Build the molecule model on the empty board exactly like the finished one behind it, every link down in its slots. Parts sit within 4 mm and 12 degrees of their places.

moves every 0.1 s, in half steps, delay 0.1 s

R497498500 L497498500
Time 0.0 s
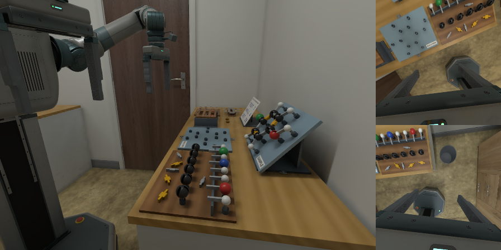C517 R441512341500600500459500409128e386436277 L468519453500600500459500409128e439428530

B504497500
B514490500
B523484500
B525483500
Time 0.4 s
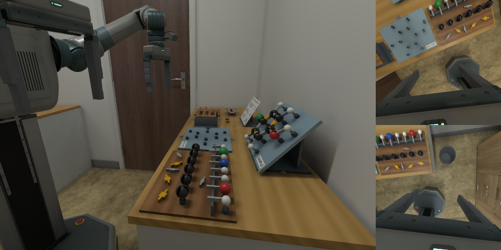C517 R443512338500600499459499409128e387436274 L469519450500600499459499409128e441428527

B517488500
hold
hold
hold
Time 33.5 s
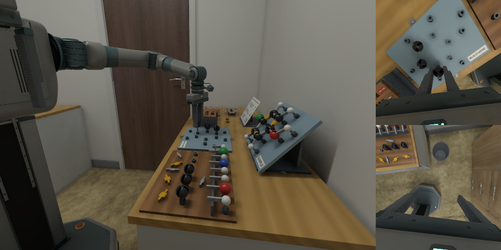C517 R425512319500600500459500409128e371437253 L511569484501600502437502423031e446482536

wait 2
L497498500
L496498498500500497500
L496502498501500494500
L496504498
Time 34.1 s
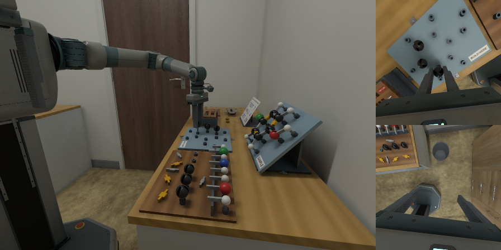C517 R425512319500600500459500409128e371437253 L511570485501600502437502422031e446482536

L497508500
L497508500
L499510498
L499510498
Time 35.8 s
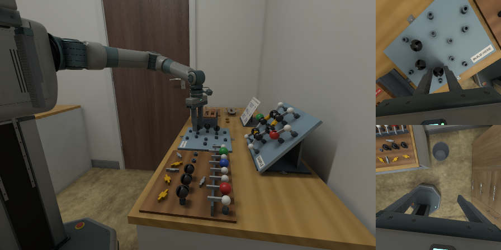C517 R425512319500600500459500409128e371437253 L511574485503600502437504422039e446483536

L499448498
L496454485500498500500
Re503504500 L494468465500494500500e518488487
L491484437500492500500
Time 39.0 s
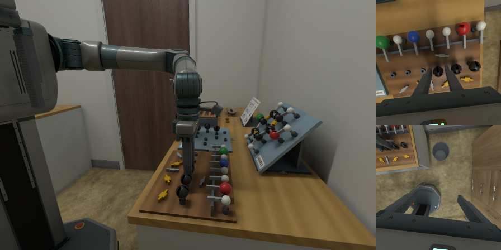C517 R425512319500600500459500409128e371437253 L499575381500600500484500401042e486488463

L498498501500500500496
hold
L500498500500500500496
hold
L498498501500500500496
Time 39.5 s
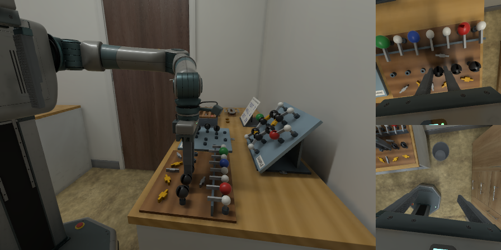C517 R425512319500600500459500409128e371437253 L499575381500600500484500401034e486488463

hold
L498498501500500500496
hold
L498490501
L497474500
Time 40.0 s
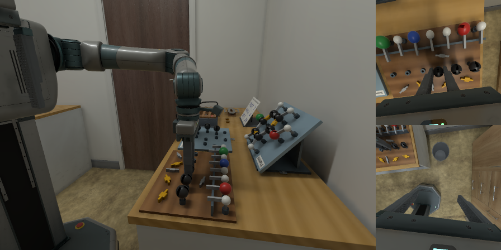C517 R425512319500600500459500409128e371437253 L499575381500600500484500401031e486488463

L498450501
L498426501
L502420513500502500500
L510428530500504500500
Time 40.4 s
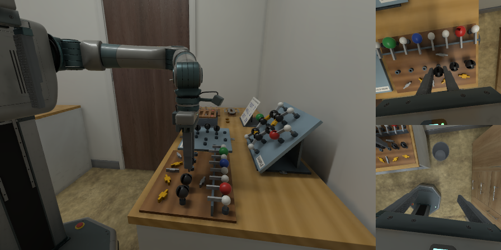C517 R425512319500600500459500409128e371437253 L499566381500600500484500401031e487485464

L521452559500510500500
L530472585498514501500e487480570
L539488606498518501500
L543496615500518500500
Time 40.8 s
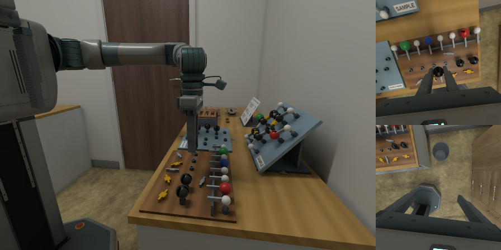C517 R425512319500600500459500409128e371437253 L503558391500600500478500403031e485480472

L543498618500520500500
L543498618503520500500
L544498617502520499500
L544498617502520499500e468496571
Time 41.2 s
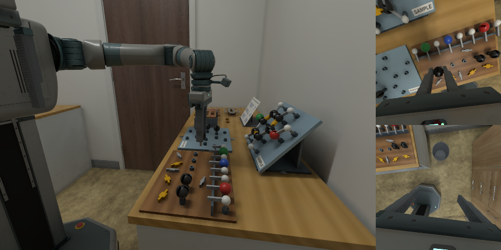C517 R425512319500600500459500409128e371437253 L511558411500600499466499406031e481479489

L543498615500520500500
L543496615500520500500
L543498618500518500500
L543500618500518500500
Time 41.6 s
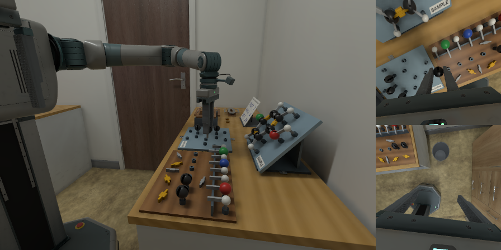C517 R425512319500600500459500409128e371437253 L519558431499600499455499411031e475479502

L543508618502520499500
L543522615502520499500
L542538611502520499500e478510534
L538550601500518500500
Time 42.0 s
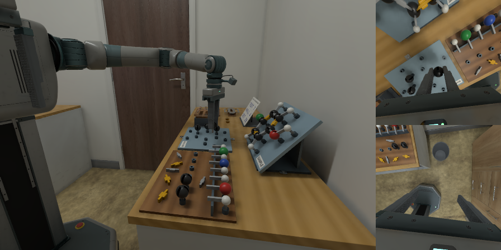C517 R425512319500600500459500409128e371437253 L527561451499600499445499417031e469481512

L531546582502516499500
L520536560502512499500
L511522534500508497500
L505508516
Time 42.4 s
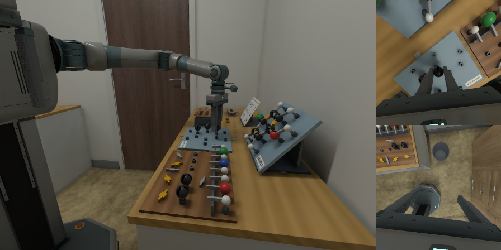C517 R425512319500600500459500409128e371437253 L533569465499600499438499422031e467483515

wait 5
L496496498
hold
hold
hold
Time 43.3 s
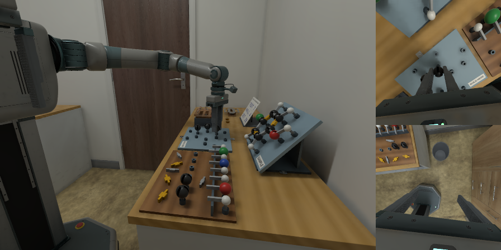C517 R425512319500600500459500409128e371437254 L533569466500600499437499422031e466484516

L499498498
hold
L498502497501500502500
L498504497
L499508498
L499508498
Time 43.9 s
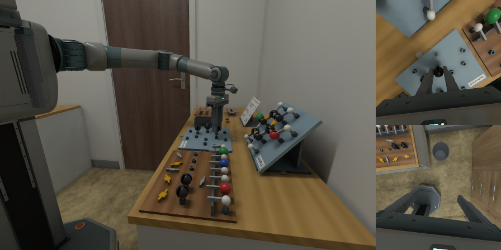C517 R425512319500600500459500409128e371437254 L533570466499600499437499422031e466484516

L497508500
L497508500
L497510500
L497508500
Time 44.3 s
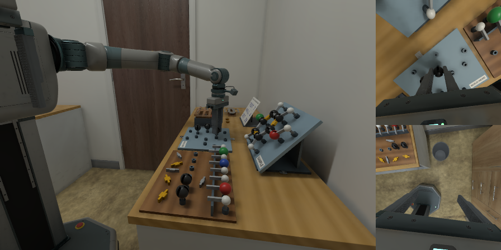C517 R425512319500600500459500409128e371437253 L533572466499600500437499422031e467485515

L497506500
hold
hold
hold
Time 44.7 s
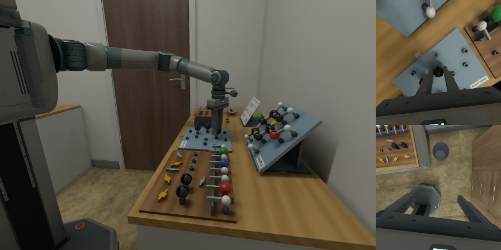C517 R425512319500600500459500409128e371437253 L533574466499600500437499422031e467485515

L496498498500500500510
L496498498500500500508
hold
hold
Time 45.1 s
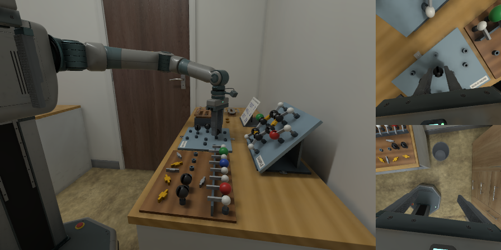C517 R425512319500600500459500409128e371437253 L533574466499600500437499422039e467485515

L499494498
L499480498
L499464498
L497452500
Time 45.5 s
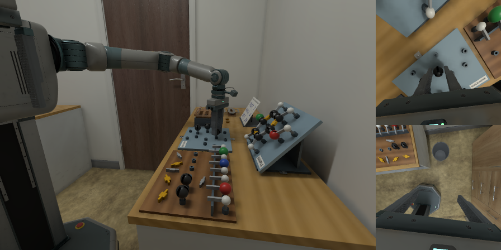C517 R425512319500600500459500409128e371437253 L533572466499600500437499422039e467485515

L496448495
L491460477500504500500
L482476456500506500500e512490483
L471490424500512500500e518492474
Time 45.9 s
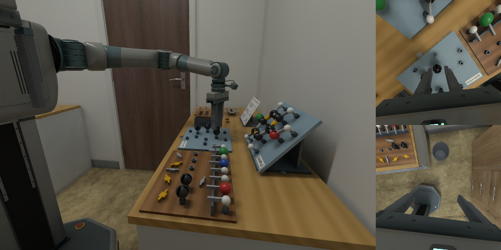C517 R425512319500600500459500409128e371437254 L533565464499600499436499423039e466483516

L462494401500514500500e524496465
L455498386500518500500e529500456
L453498380500518500503e533498448
L455498379500518500500
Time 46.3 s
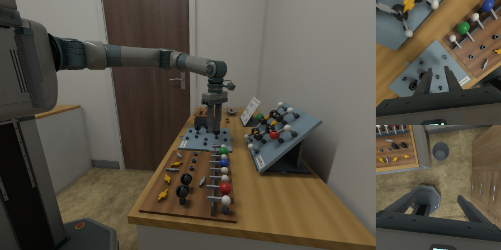C517 R425512319500600500459500409128e371437253 L527565448499600500430499429039e470482511

L454496377499518498500
L454496377499518498500
L452496379499518498500
L453498380500518500500e538498417
